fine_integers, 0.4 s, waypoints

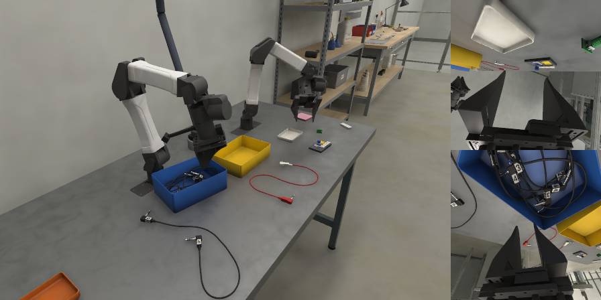R 271 -263 986, 20 14 -97, -67 74 -3, 30. L 334 390 933, 44 -64 -63, 81 59 -3, 75. Camera 826 -844 1474, -55 69 -48, 79 62 -1
27111,-26308,98599,-10543,26975,889,2977,33358,39006,93326,10350,20596,-5307,7500

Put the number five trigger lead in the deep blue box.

33049,-30518,97781,-4015,27476,-690,2977,33359,38994,93310,10326,20596,-5331,7500
